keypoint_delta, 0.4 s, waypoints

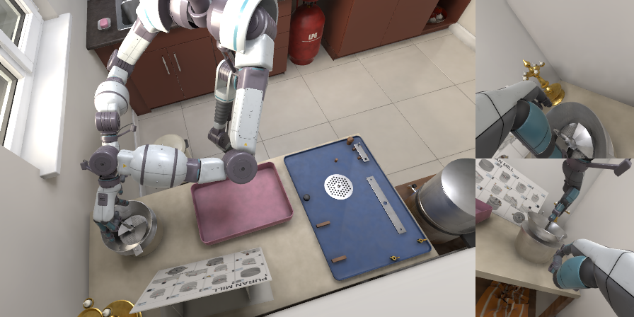R -604 1011 523, -1 97 -26, -5 -26 -97, 0, tips 45 96 117, 40 136 150, 8 50 80. L -521 910 296, 1 100 -8, 10 8 99, 82, tips 22 11 153, 22 -129 153, 8 -54 98. Base. Camera 1113, -8 86 50, 100 9 0

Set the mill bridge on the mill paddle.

R500500500t500500500i500499500m500500500 L508500500498500495501501507t499494500i499505501m500499494 B500500500
